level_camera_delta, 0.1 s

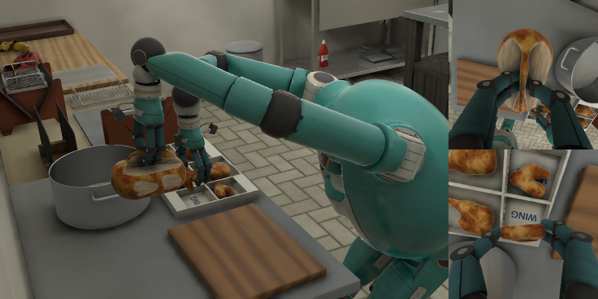R -125 712 1386, 0 100 1, 60 1 -80, 63, tips 0 -44 145, 12 36 146, -12 37 146. L -207 544 1151, -13 99 -3, -61 -5 79, 0, tips 0 6 144, 12 -6 146, -12 -9 146. Base. Camera 804, -3 42 91, 100 6 0

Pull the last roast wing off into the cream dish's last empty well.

R501507500500500500485t500533492i500473493m500472493 L501498500500500500500t500474483i500523487m500523488 B500500500
